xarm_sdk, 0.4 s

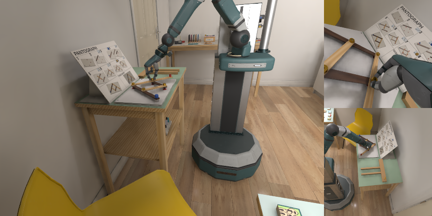R 296 -505 855, 0 0 -100, 40 -92 0, 4, tips 15 33 124, 16 60 125, 7 45 62. Base. Camera 1284 -164 1174, -85 -25 -46, -25 97 -7
arm.set_servo_cartesian([295.7, -505.3, 855.2, -180.0, 0.1, 23.6])
arm.set_gripper_position(36)
arm.move_thumb(15.2, 33.2, 124.0)
arm.move_index(15.6, 59.7, 125.4)
arm.move_middle(6.6, 44.9, 62.4)
base.move(0.0, 0.0, 0.0)

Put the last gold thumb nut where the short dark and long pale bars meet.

arm.set_servo_cartesian([295.8, -505.3, 854.3, -180.0, 0.2, 23.5])
arm.set_gripper_position(30)
arm.move_thumb(15.2, 32.3, 124.3)
arm.move_index(15.4, 61.0, 125.8)
arm.move_middle(6.6, 44.9, 62.3)
